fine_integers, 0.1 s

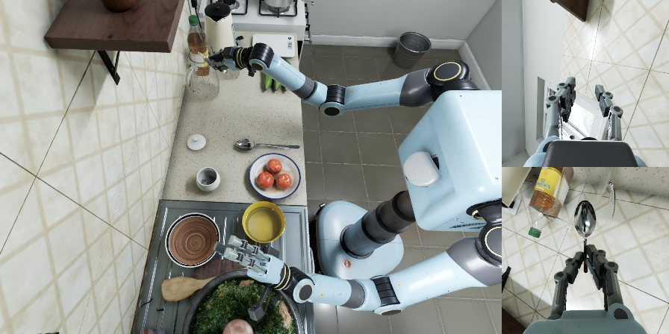R 782 -429 263, 80 -41 -43, 23 88 -41, 6. L 661 275 382, 74 -23 63, 62 -13 -78, 36. Camera 606 399 965, 1 -48 -88, -100 -4 1
78225,-42923,26262,49,20665,-5890,640,66052,27505,38162,-5829,8332,-16780,3571

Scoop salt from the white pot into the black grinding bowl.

79262,-42978,29949,-18,18905,-6877,0,67308,29451,38437,-7470,7330,-17305,3571
